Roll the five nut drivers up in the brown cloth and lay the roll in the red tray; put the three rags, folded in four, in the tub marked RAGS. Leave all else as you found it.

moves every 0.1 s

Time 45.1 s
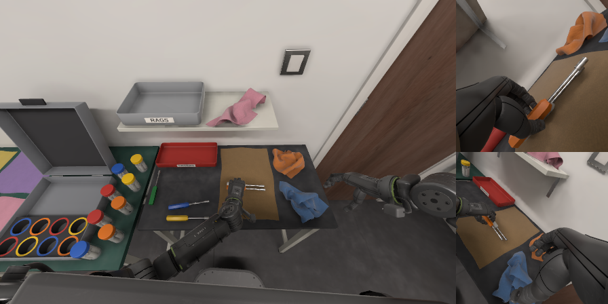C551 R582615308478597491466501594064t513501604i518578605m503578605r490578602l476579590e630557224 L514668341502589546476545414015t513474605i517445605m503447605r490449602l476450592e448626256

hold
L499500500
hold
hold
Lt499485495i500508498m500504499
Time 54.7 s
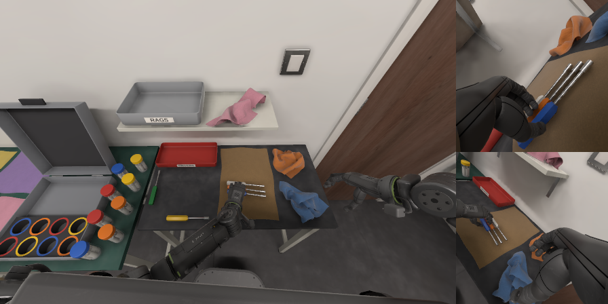C551 R582615308478597491466501594064t513501604i518578605m503578605r490578602l476579590e630557224 L514669337502589546471544415021t513478604i517443605m503446605r490448603l477447592e447626252

Lt500504500i500497500m500493500r500491500l500492500
Ll500492500
hold
hold
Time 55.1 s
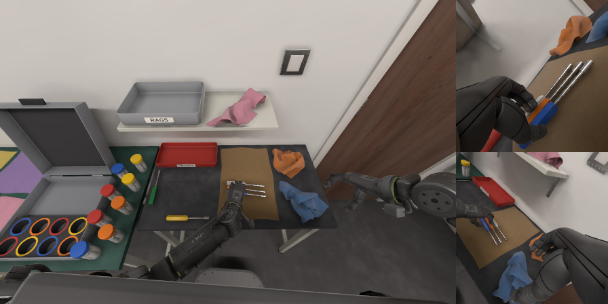C551 R582615308478597491466501594064t513501604i518578605m503578605r490578602l476579590e630557224 L514669337502589545471544415029t513482604i517440605m503439605r490439603l476438592e447626252

hold
L498489496
L497480493
L495477492499502500500
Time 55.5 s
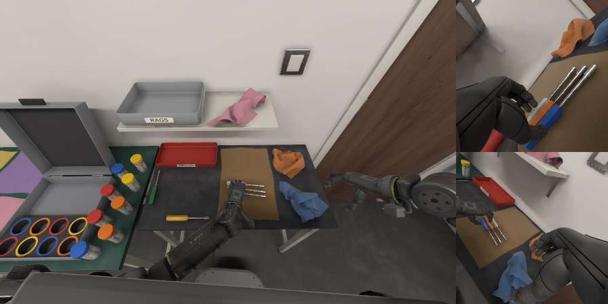C551 R582615308478597491466501594064t513501604i518578605m503578605r490578602l476579590e630557224 L514664336502589545470544415030t513482604i517440605m503439605r490439603l476438592e446626251

L493479494497504500500i500499500l500499500
L485483497494509502500
L476486499491513503500t500501500r500499499
L464487501489516503500e444484528
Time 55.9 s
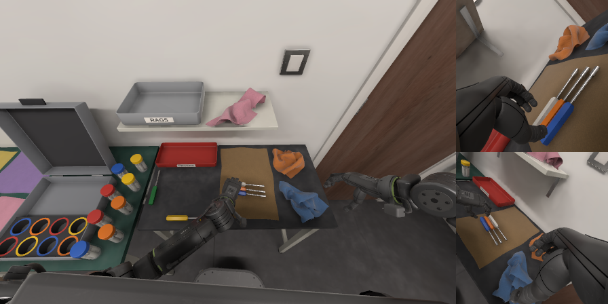C551 R582615308478597491466501594064t513501604i518578605m503578605r490578602l476579590e630557224 L508659334504593538460536416030t513482604i517439605m503439605r490439602l476437592e437625254

L455488501488517503500m500499500e435475531
L447489502488517503500e430466531
L442491502488517503500i500499500l500499500e431458529
L440492503488517503500e434450527
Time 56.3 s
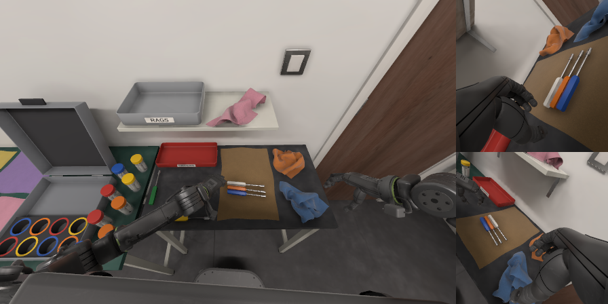C551 R582615308478597491466501594064t513501604i518578605m503578605r490578602l476579590e630557224 L490655334507597523441523422032t513483604i517438605m503438605r490438602l476436592e414615264

L439493503487516503500t500501500r500499500
L442495503488516503500
L445496504489517503500
L448498503492518504500
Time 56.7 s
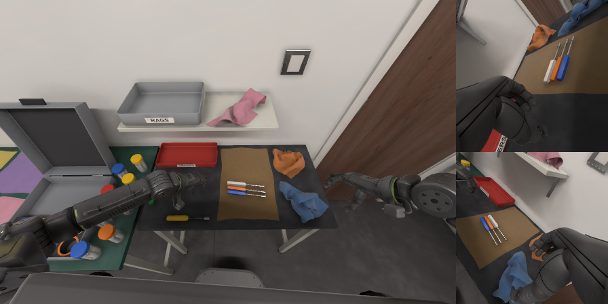C551 R582615308478597491466501594064t513501604i518578605m503578605r490578602l476579590e630557224 L473654335506599509427511433033t513484604i517438605m503438605r490437602l476436592e395596272

L448500503495518505500m500499500
L448502502497518505500
L447503502498519505500
L447504502498520505500
